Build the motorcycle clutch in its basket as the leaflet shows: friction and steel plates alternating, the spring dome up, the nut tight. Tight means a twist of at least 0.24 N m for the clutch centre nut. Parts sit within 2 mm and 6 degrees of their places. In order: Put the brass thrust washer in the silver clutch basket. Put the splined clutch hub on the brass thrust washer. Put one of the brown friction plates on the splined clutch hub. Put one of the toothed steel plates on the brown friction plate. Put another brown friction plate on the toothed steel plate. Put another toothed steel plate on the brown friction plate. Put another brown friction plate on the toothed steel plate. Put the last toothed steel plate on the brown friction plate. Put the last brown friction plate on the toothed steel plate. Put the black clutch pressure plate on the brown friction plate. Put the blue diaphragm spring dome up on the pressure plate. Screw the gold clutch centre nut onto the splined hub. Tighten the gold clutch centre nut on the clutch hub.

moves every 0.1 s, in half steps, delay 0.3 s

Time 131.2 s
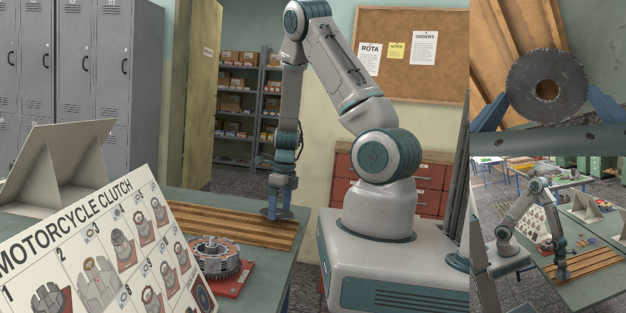C509 R541587540500600500546500589106e541451499

R453474409499484499500
R453476409499484499500
R450478409500484500500
R450480409499484501500
R449484411499484501500e499488435
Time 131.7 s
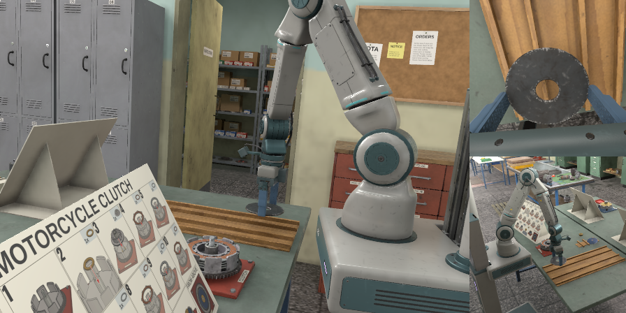C509 R526578513500600500530499595106e541442478

R445486412500484500500e498490436
R445486409500484500500e503492442
R452488408499484501500
R455492405499484501500
R455494405499484501500
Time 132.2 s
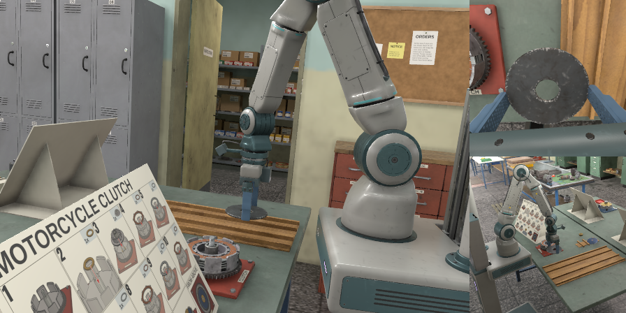C509 R514575491501600501517499599106e541439460

R453500404500484500500
R455504408500486500500
R461510424499488501500
R469512444499490501500
R483508470499494501500
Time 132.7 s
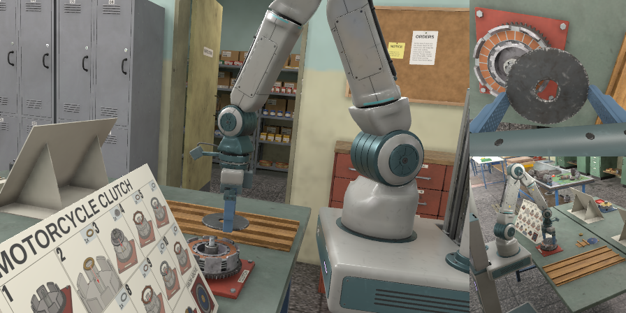C509 R501574465500600501502499600106e541440447

hold
hold
hold
hold
hold
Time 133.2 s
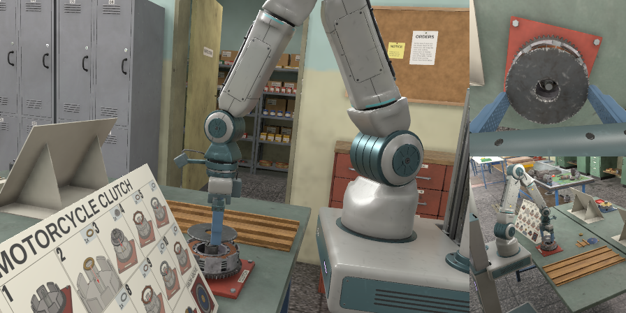C509 R497576458499600500497500600106e538441444

R501512501
R500524503
R499526501
R500522500
R501518499
R501514501500500500510
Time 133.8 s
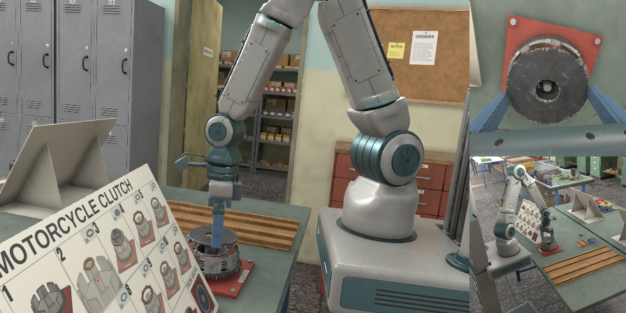C509 R497580458500600500497500600106e534443444

R500508500
R500502500
hold
hold
hold
